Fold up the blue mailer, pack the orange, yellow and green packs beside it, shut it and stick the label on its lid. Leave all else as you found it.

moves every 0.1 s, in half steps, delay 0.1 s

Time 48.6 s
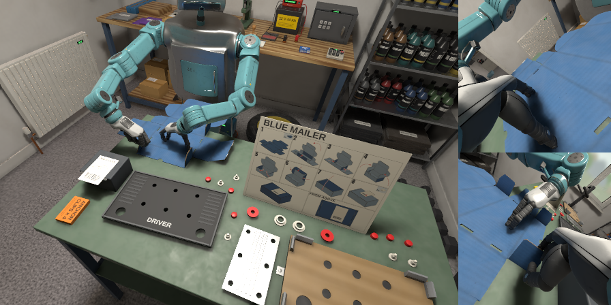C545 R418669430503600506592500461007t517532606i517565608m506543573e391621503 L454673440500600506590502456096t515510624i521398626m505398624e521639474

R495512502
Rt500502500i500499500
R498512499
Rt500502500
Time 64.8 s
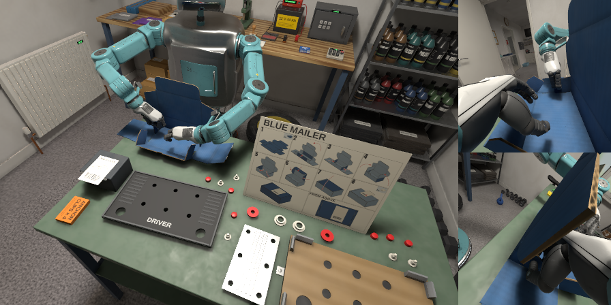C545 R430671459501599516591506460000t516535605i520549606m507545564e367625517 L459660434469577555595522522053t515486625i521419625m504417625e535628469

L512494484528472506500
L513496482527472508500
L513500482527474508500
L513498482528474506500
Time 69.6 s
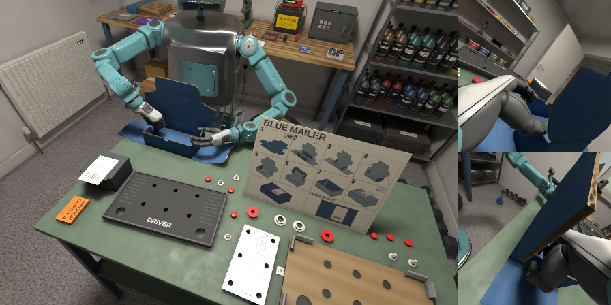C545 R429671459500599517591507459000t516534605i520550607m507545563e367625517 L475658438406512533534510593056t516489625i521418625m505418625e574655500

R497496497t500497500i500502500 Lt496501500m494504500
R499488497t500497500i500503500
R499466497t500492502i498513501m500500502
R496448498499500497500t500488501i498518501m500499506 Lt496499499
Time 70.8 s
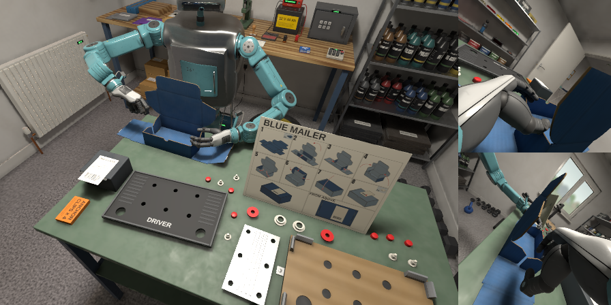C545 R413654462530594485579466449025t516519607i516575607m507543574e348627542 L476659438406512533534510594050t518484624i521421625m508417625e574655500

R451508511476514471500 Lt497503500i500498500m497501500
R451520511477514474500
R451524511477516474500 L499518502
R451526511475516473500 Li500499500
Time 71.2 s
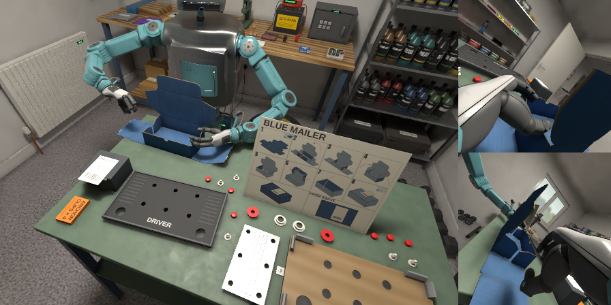C545 R403656464546582465564443449025t516519607i516575607m507543574e344634558 L476659438406512533534509594053t519486624i521419625m508416625e574655500

R451526511475514473500
R452526509476514476500 Lt496501500
R466520506484510482500e521552536
R480512504492506490500e518538519
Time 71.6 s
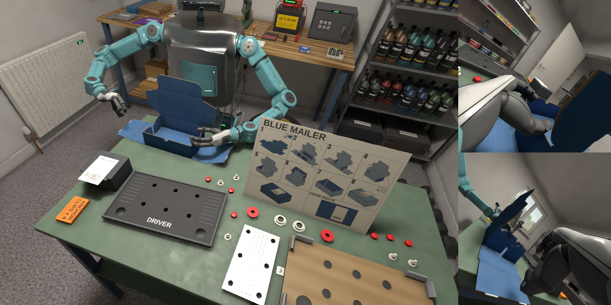C545 R394660465554566448548425455025t516519607i516575607m507543574e347645569 L475659438406512533534509594054t519487624i521419625m508416625e575655500

hold
Lt496501500
hold
R501504498
hold
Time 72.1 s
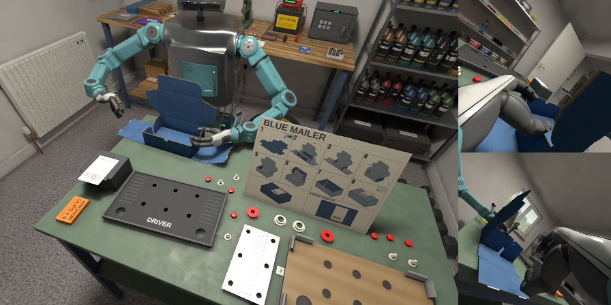C545 R393661465555564447546424455025t516519607i516575607m507543574e348647570 L475659438406512533534509594055t519487625i521419625m508416625e575655500

Rt501499504i500503506m499500505
Rt502491513i500513515m499503521
Rt500480516i501524516m498523542
Rt497473512i503526509m498555545
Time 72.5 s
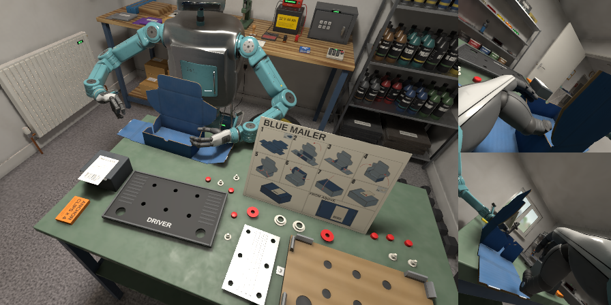C545 R393661466555565447546424455042t518510619i516589622m505546596e348647570 L475659438406512533534509594055t519487625i521419625m508416625e575655500

Rt498478504i505516502m499553529
Rt500488500i504506500m500537509
Rt500496500i502502500m500519500
Rt500498500i501501500
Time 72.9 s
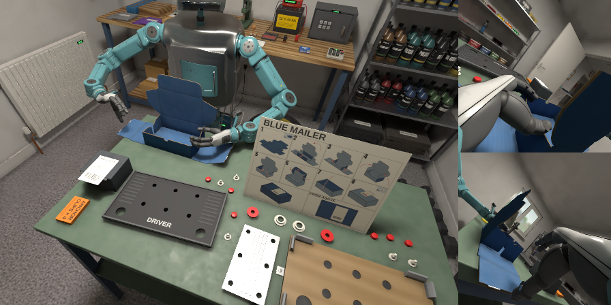C545 R393661466555565447546424455096t516489623i521606624m504601625e348647570 L475659438406512533534509594055t519487625i521419625m508416625e575655500

Rt499499500
hold
R501506498t500504501i500496501m500496500
R502522501t500510501i500491501m500490500e512520503
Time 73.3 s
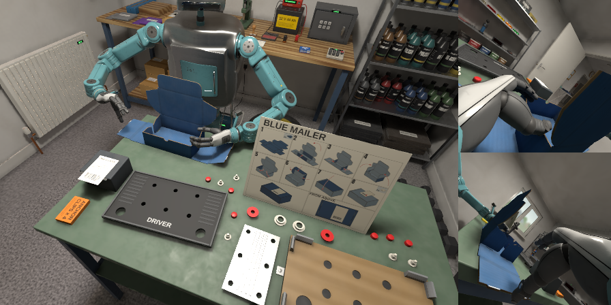C545 R393661466555565447546424455096t515489623i521605624m504606625e348647570 L475659438406512533534509594055t519487625i521419625m508416625e575655500

R501540503t500510501i500488501m500488500e520534505
R501548503t500512500i500487500m500488500e520532505
R504544500t500511500i500488500m500488500e515524500
R520526494t500512500i500488500m500488500e511518494
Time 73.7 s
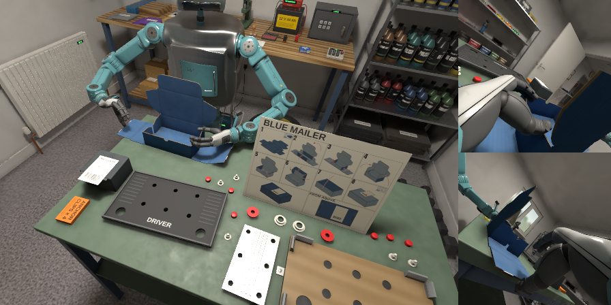C545 R394670466555564447546423455071t516503624i521589625m504590625e352653571 L475659438406512533534509594055t519487625i521419625m508416625e574655500

R532502488t500505500i500497500m500498500e505506489
R533464486501498503500t500501500i500499500m500499500e489482486
R527434490503496503500t500504500i500498500m500497500e475460482
R525424489506494507500t500511500i500492500m500495500e471448476
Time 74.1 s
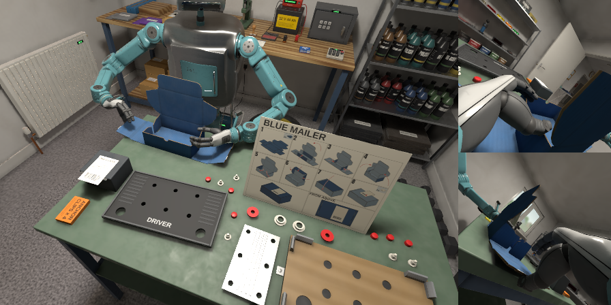C545 R400664464555566448548425455061t515508624i521584625m504585625e350650568 L475659438406512533534509594055t519487625i521419625m508416625e575655500

R529424485507490508500t501522498i500485499m500492499e477448463
R537430477507482508500t502526495i500483497m500492498e487456441
R546436471508476510500t500496500i500504500m500501500e499466425
R557444467508474510500t499485501m500503501e513474414
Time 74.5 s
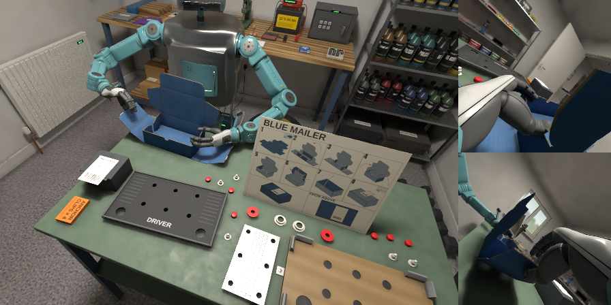C545 R408649461556572459558431458031t516528622i521569624m504577624e347641556 L476659438406512533534509594055t519488625i521419625m508416625e575655500

R564452466508474510500t498479502e521478411 L497518501
R571464465508476512500t499488500e528476411
R574476464508482512500t499494500
R572484467506490511500i500501500
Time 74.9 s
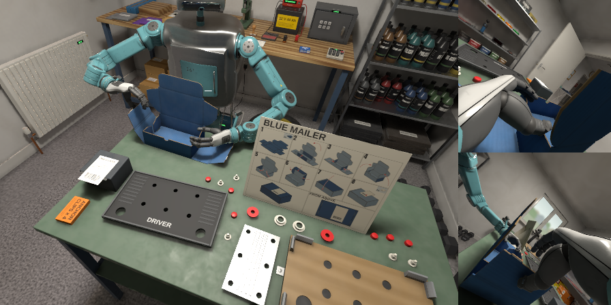C545 R423641454555579473571439465060t515505624i521581625m504581625e353636537 L475659438406512533534509594055t519488625i521419625m508416625e575655500

R550494481505498509500t500502500
R491508509504506506500t500504500
R438520535503510503500t500506500
R413526546501512503500t501506500e453498582
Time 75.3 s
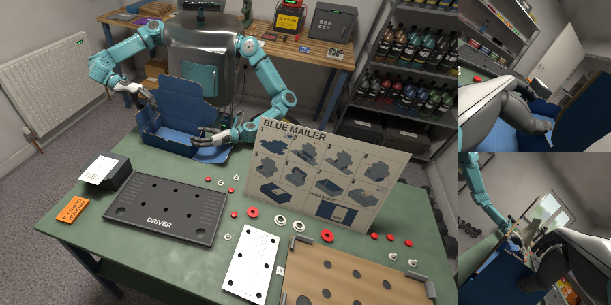C545 R422642456550583474573444461059t514507624i521581625m504581625e352634538 L475659438406512533534509594055t519488625i521419625m508416625e574655500

R412526548501510503500t501506500e459492585
R412524548501510503500e466490583
R412524548501510503500e471490581
R413526546503510503500t500501500e476486577
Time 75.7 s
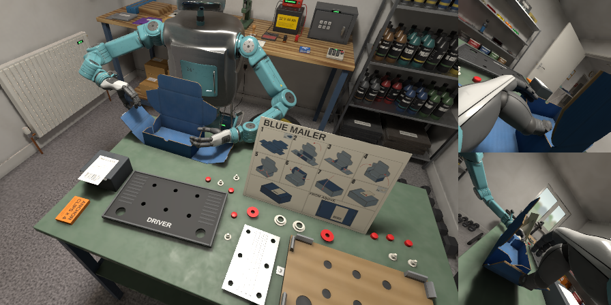C545 R403647466546584470571445455054t515512624i521581625m504581625e344632556 L475659438406512533534509594055t519488625i521419625m508416625e574655500

R421528543502508501500e482482569
R439534532499508497500e490494555
R467542514496506494500e499510535
R503542493494500489500e507528503
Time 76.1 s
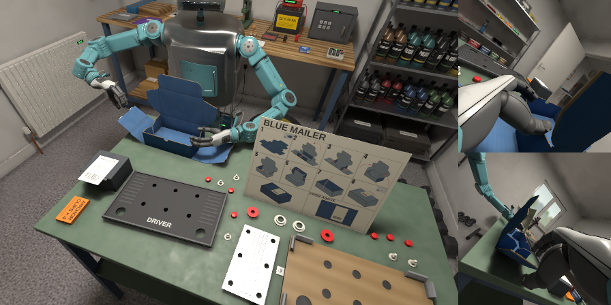C545 R390654473546582466567443452053t515512624i521581625m504581625e342631568 L475659438406512533534509594055t519488625i521419625m508416625e574655500

R531532475492496488500e514536478
R549516461493492490500
R556500455494488493500
R559500452495484491500
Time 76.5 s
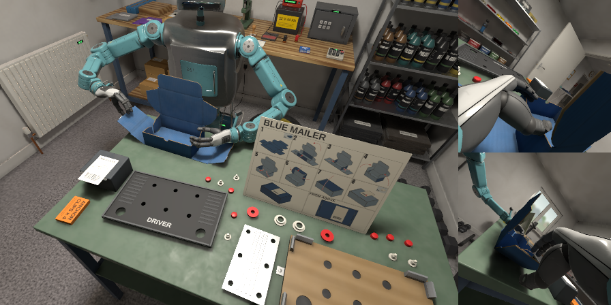C545 R400657466554577465565436459053t515512624i521581625m504581625e346639560 L475659438406512533534509594055t519488625i521419625m508416625e574655500

R559506452494482489500
R561512453494480489500
R559514459495482491500
R550512468497486497500e531512448
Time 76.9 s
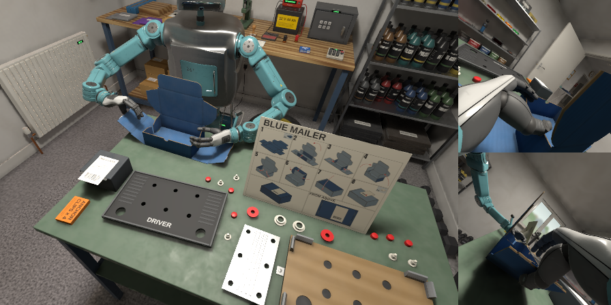C545 R413658457564571471565430471053t515512624i521581625m504581625e355647545 L475659438406512533534509594055t519488625i521419625m508416625e574655500

R541510477501490503500
R534512483504496511500
R530516487506500516500
R522518490508500517500
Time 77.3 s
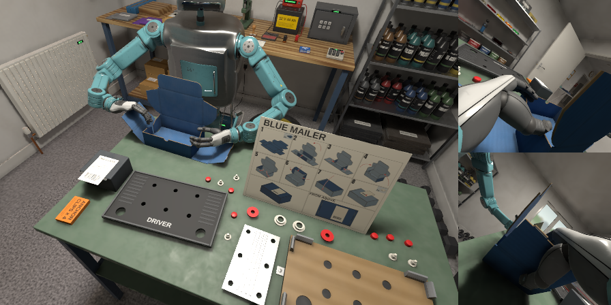C545 R421661454561575475570434472053t515512624i521581625m504581625e358646538 L475659438406512533534509594055t519488625i521419625m508416625e574655500

R515516491508500517500
R518508490511500525500
R527504488515500534500
R533502486518502537500
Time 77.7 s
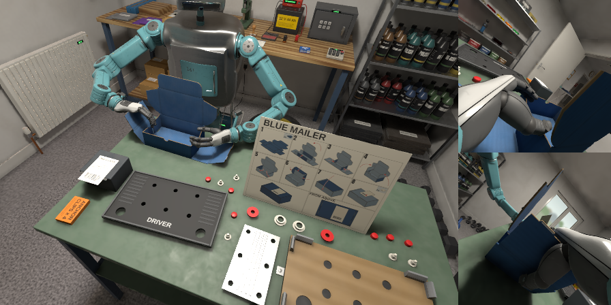C545 R424662453546587480581450468055t515511624i521581625m504581625e358639533 L475659438406512533534509594055t519488625i521419625m508416625e574655500

R531504486517502534500
R526506486514502531500e516450455
R521506488512502526500e517460464
Rt500503501
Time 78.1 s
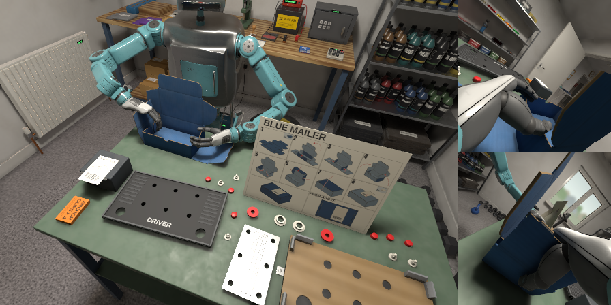C545 R428662451523597488589474463056t515510624i521581625m504581625e360629524 L475659438406512533534509594055t519488625i521419625m508416625e574655500

R503506495505500503500t500504501
hold
Rt500504500
R501506498t500504500
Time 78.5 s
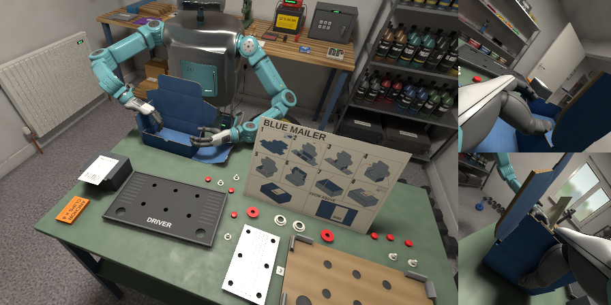C545 R429662451521597490590476463055t515511625i521581625m504581625e361628523 L475659438406512533534509594055t519488625i521419625m508416625e574655500

hold
Rt501504499
R501494498501500494500
R503468499495502482500t501504499
